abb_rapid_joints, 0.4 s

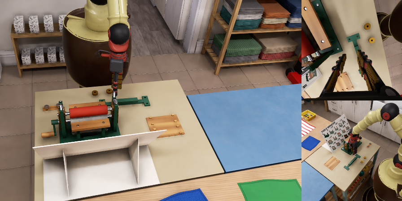R joints 23 4 38 102 -1 35 -70, 465 -186 125, -1 -1 -100, -75 67 0, 39. Torso joints 288. Base. Camera 1307 -782 1017, -53 51 -68, 62 78 11
MoveAbsJ [22.8,4.2,38.4,102.4,-1.2,35.0,-70.1], vmax, fine, tool0;
g_MoveTo 38.8;
Set_torso [288.1];
Set_base [0.0,0.0,0.0];

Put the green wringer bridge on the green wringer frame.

MoveAbsJ [16.7,6.4,42.7,103.9,-1.0,26.8,-79.4], vmax, fine, tool0;
Set_base [-0.1,0.0,0.0];
